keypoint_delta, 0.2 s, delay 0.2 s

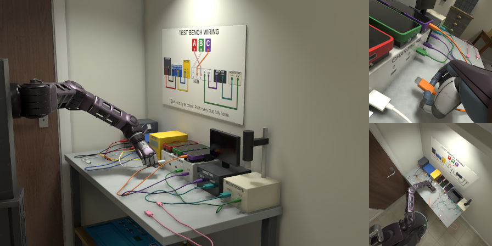R -120 491 1618, 25 96 15, 50 0 -86, 4, tips 17 27 90, 15 49 91, 6 38 53, -9 36 47, -19 36 43. Base. Camera 523, 0 19 98, 100 0 0

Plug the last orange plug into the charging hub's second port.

R523502515487505485484504494t500509496i502490495m500500499r500500500l500500500
